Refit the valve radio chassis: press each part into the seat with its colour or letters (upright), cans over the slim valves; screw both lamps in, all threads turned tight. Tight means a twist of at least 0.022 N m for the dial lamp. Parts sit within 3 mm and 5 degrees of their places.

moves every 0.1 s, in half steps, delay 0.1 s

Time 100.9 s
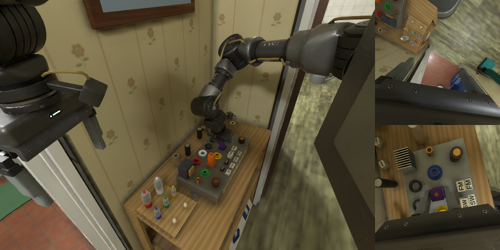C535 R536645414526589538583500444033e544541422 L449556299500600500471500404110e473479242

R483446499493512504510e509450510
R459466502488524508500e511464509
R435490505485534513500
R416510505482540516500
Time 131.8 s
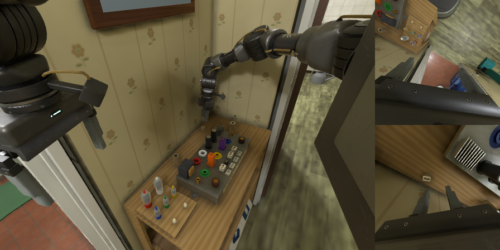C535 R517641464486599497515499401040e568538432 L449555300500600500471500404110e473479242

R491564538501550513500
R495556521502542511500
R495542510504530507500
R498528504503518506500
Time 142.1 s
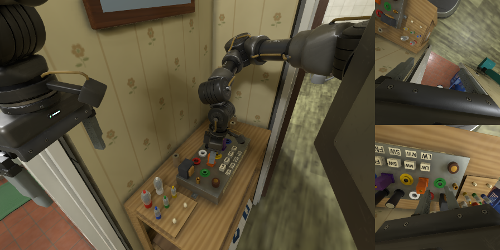C535 R515632374488599502481500402034e547542424 L449556299500600500471500404110e473479242

R411498440499462487500e395472431
R411500440501462489500e401476422
R408502440500468492500e412486420
R407504438500478494500
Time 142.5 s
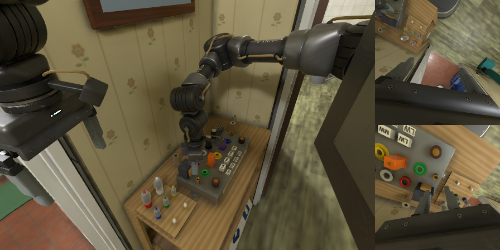C535 R499632363496600500505500400034e525538410 L449555300500600500471500404110e473479243

R408512443500488497500
R415520447
R433534458
R454542469
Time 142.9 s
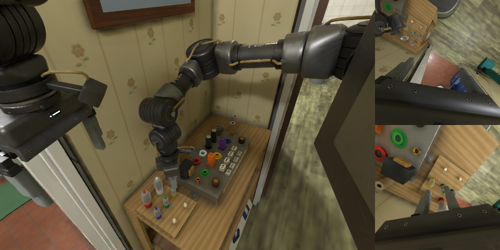C535 R477634350501600500519500402034e511539392 L449556299500600500471500404110e473479243

R475538485
R490530495
R497516500
hold
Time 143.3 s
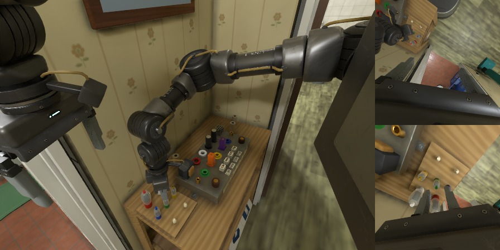C535 R471641345501600500519500402034e507545384 L449556299500600500471500404110e473479243

hold
hold
R500526503
R497552505
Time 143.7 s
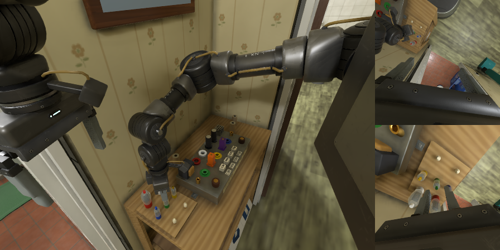C535 R470643345500600500519500402034e507545384 L449556299500600500471500404110e473479243

R498564504e498534480
R499558501e498528480
R500544500e501530483
R501530499e502520490
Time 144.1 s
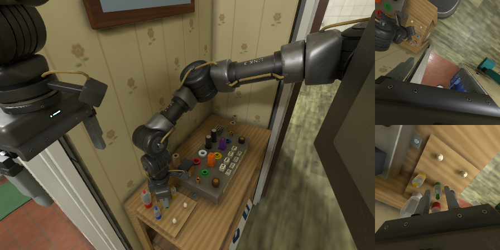C535 R470654346500600500519500402034e507552381 L449556300500600500471500404110e473479242

R499514499e500510494
R500508500
hold
hold
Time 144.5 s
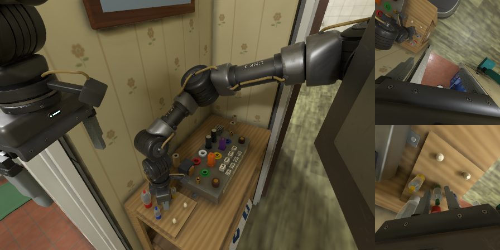C535 R470659346500600500519500402034e508555379 L449555299500600500471500404110e473479242

R500498500500500500466
hold
hold
hold
hold
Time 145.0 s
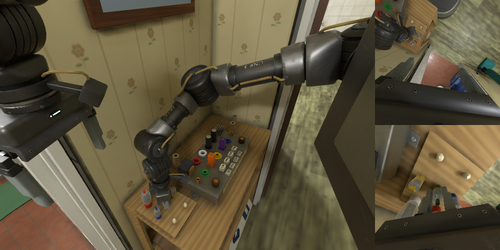C535 R470659346500600500519500402024e508555379 L449556299500600500471500404110e473479242

hold
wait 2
R501482499
R503460500
R507432505
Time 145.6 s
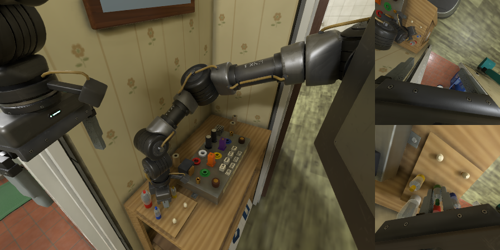C535 R470656346500600500519500402019e508554380 L449556299500600500471500404110e473479242

R515414511
R530408521
R546414534e524438562
R563428549
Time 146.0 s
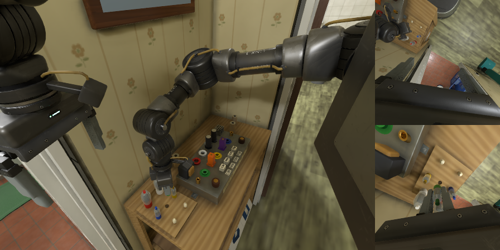C535 R474639349499600500519500402019e509544388 L449556299500600500471500404110e473479242

R576448558
R586468563
R587482564
R589494566
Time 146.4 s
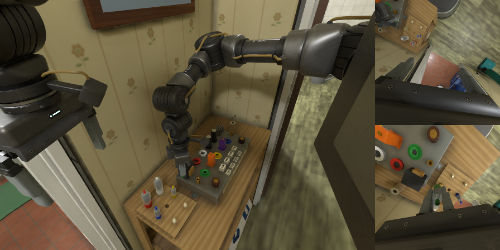C535 R490629361499600500519500402019e519536404 L449555299500600500471500404110e473479243

R586506563
R575528554
R561546544501500499500e555524534
R538556528e532526517
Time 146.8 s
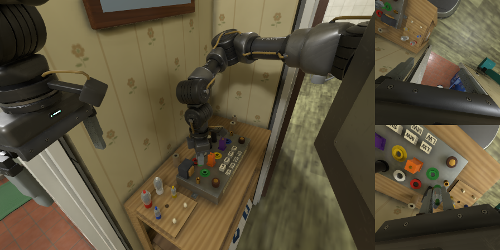C535 R507632373500600500519500402019e535537418 L449555299500600500471500404110e473479242

R518556514
R505544503
R500528500
R500514500
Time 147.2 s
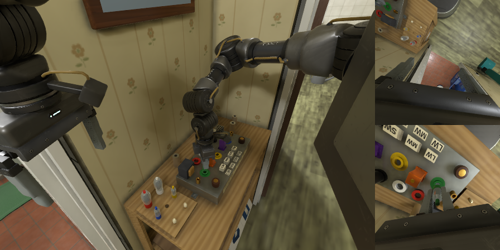C535 R510642376500600500519500402019e539543420 L449556299500600500471500404110e473479242

hold
hold
hold
R499504499
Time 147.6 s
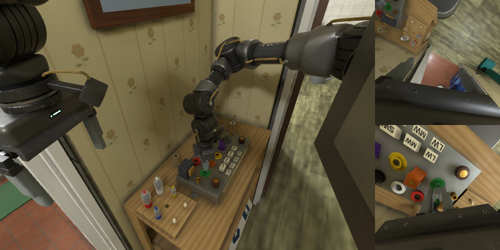C535 R510644376500600500519500402019e539544419 L449555299500600500471500404110e473479242

R497508497
R499508499
R500508500499500501500
R500512500
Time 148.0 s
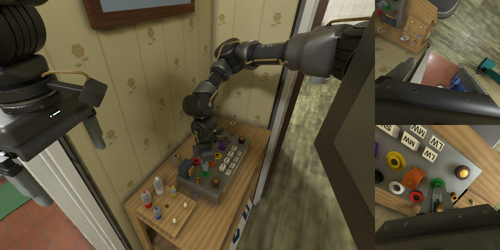C535 R510645376500600500519500402019e539545419 L449556299500600500471500404110e473479243

R500516500
R500526500
R500534500
R500530500
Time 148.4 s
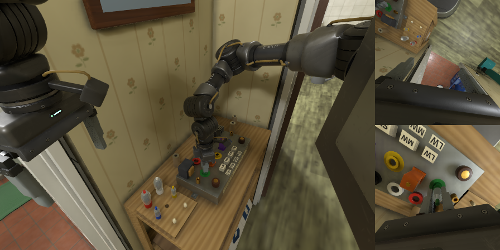C535 R510647376500600500519500402019e540546419 L449555299500600500471500404110e473479243

R499502501
hold
hold
hold
hold
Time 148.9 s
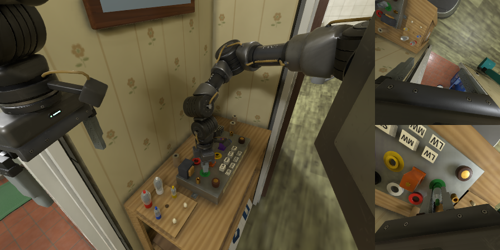C535 R510647376500600500519500402019e540546419 L449555299500600500471500404110e473479242

R499500501
R499498501
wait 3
R497498500501500501510
R497498500501500501509
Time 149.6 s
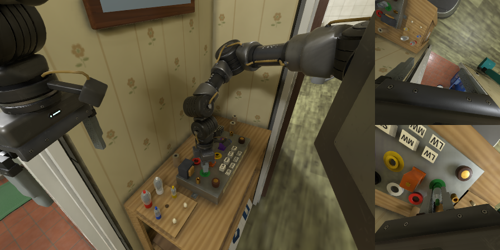C535 R510647376500600499519499402019e540546419 L449555299500600500471500404110e473479243

hold
R500500500
hold
hold
R501476499
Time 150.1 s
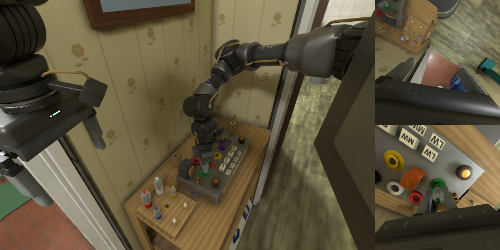C535 R510647376499600500519500402028e540546419 L449556299500600500471500404110e473479243

R500450500
R496428498
R490424492500500500506
R469442480
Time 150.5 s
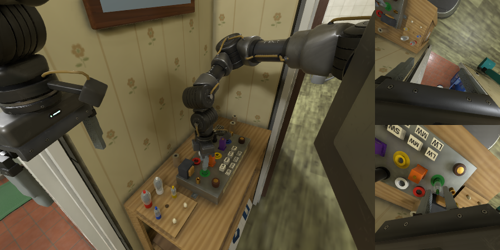C535 R509636376499600500519500402028e540541421 L449556299500600500471500404110e473479243

R442474466
R420506453e425498446
R409526447
R410534444501500499500
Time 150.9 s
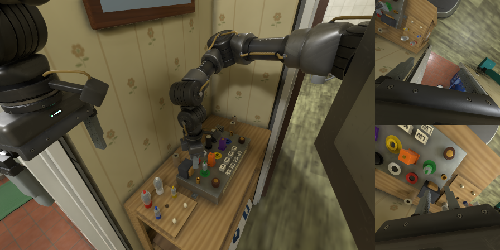C535 R497632368500600500519500402034e531537415 L449556299500600500471500404110e473479243

R415536447
R432536457
R448532469
R467528481
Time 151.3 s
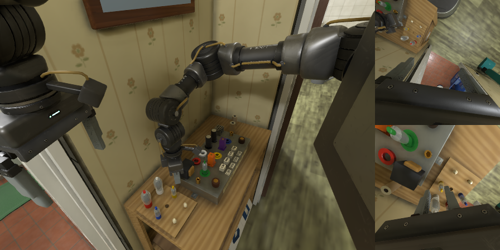C535 R480639358500600500519500402034e517542400 L449556299500600500471500404110e473479243

R482522489
R492512497
hold
hold
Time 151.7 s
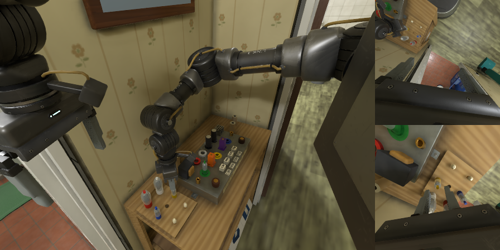C535 R476643356500600500519500402034e513545394 L449556299500600500471500404110e473479243

hold
R501524499
R503550500
R503564500
R500558500e501532483
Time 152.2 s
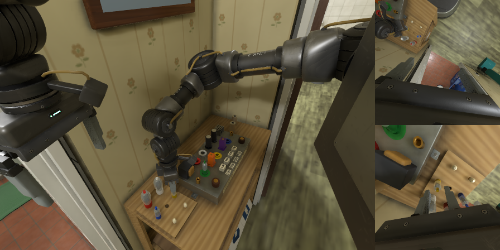C535 R477648356500600500519500402034e514549393 L449556299500600500471500404110e473479243

R501544499
R501528499
R501516499
R500506500
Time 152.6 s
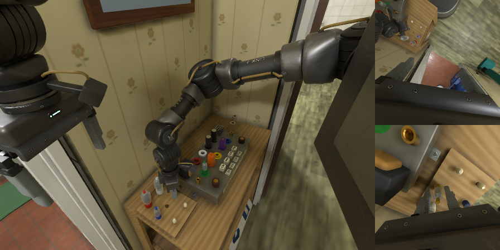C535 R477657356500600500519500402034e514554391 L449556299500600500471500404110e473479242

R499502501
hold
hold
R501498499500500500466
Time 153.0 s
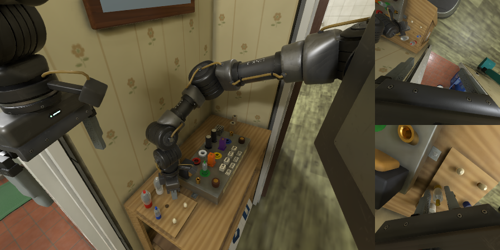C535 R477659356500600500519500402034e514555390 L449556299500600500471500404110e473479242

hold
hold
hold
hold
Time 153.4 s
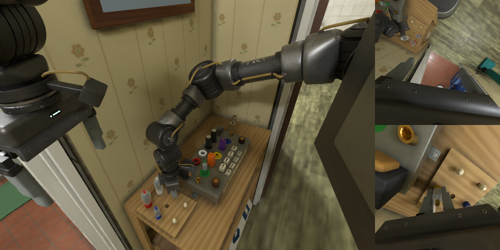C535 R477659356500600500519500402020e514555390 L449556299500600500471500404110e473479242

hold
R500480500
R500458500
R503426503500504500500
R512406511499508499500e505436536
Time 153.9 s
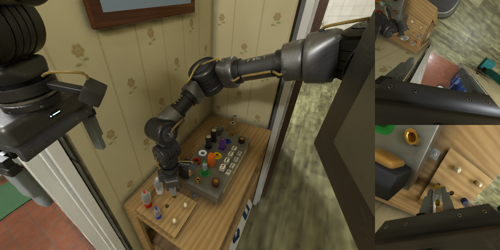C535 R477655356500600500519500402019e514552392 L449556299500600500471500404110e473479242

R524394521499510499500
R539398535500510500500
R558418550500510500500
R573440563499508499500e561446571
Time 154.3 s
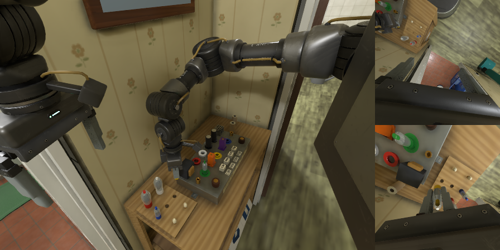C535 R483632361499600500512500401019e518539402 L449556299500600500471500404110e473479243

R585466574500508497500e573454572
R589484578500510497500e585474571
R589498578500510500500e593488567
R588502577500510500500
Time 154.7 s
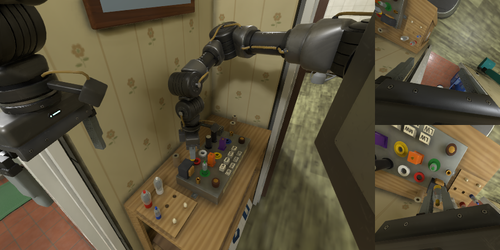C535 R500625377500600500505500400019e533531417 L449555299500600500471500404110e473479242

R589508578500510500500
R585512577499510499500
R581534570500508497500
R568552560501508499500
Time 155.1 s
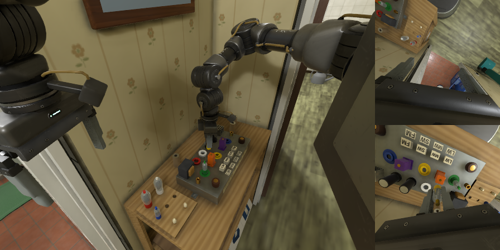C535 R518628393500600499498499400019e555531429 L449555299500600500471500404110e473479243

R545562541500508500500
R523562522501506501500
R511550509501504501500
R504532502
